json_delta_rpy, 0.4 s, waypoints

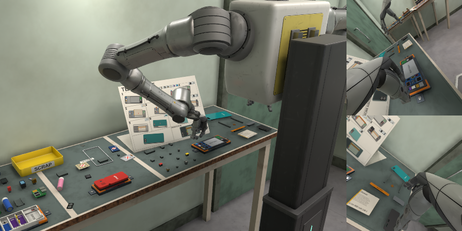R 370 -467 131, 0 0 -100, 100 -3 0, 104, tips 9 -10 133, 25 112 135, 7 113 135, -11 113 131. L 418 -86 54, -1 0 -100, -11 99 0, 4, tips 17 -36 123, 18 -66 124, 7 -47 80, -11 -43 71. Base. Camera -518 901 697, 69 -62 -37, -66 -75 2

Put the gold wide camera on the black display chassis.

{"right": {"position": {"x": -0.1, "y": 0.5, "z": 0.2}, "index": {"index_x": 0.0, "index_y": -0.1, "index_z": 0.0}, "middle": {"middle_x": 0.0, "middle_y": -0.1, "middle_z": 0.0}, "ring": {"ring_x": 0.0, "ring_y": -0.1, "ring_z": 0.0}}, "left": {"position": {"x": -33.3, "y": 138.1, "z": -2.7}, "rotation": {"roll": 0.0, "pitch": -0.3, "yaw": -4.6}, "grip": 0.06, "thumb": {"thumb_x": -0.1, "thumb_y": 1.7, "thumb_z": 0.0}, "index": {"index_x": 0.0, "index_y": -1.0, "index_z": 0.0}, "middle": {"middle_x": -0.1, "middle_y": -0.4, "middle_z": -0.4}, "ring": {"ring_x": 0.0, "ring_y": 0.0, "ring_z": 0.1}}, "base": {"forward": 0.1, "left": 0.0, "turn_left": 0.0}}
